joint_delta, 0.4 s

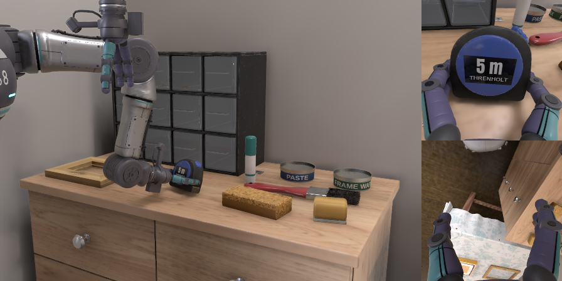R joints 147 -6 56 89 -26 -69 -28, 272 46 280, 0 0 -100, 0 100 0, 83, tips 0 -50 96, 8 49 97, -8 49 97. L joints 93 25 1 108 24 87 94, 319 386 33, 63 72 -31, 75 -66 0, 69, tips 0 39 96, 8 -41 97, -8 -41 97. Torso joints 447. Camera 459 -580 331, -8 97 -21, 100 8 0

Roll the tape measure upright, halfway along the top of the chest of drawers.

R500500500499500500500500 L427481524456521584522486t500487500i500511501m500512501
